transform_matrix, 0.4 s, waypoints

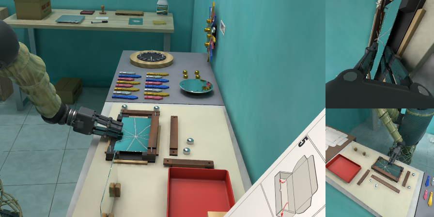R 699 -7 51, 96 -2 -27, -27 0 -96, 20. Base. Camera 866 -1093 694, 0 89 -45, 100 2 3
matrix: -0.017 -0.272 0.962 0.699 -1.000 0.004 -0.017 -0.007 0.001 -0.962 -0.272 0.051; gripper: 0.020
base: 0.000 0.000 0.000

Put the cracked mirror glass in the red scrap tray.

matrix: -0.015 -0.273 0.962 0.708 -1.000 0.004 -0.015 -0.006 0.000 -0.962 -0.273 0.060
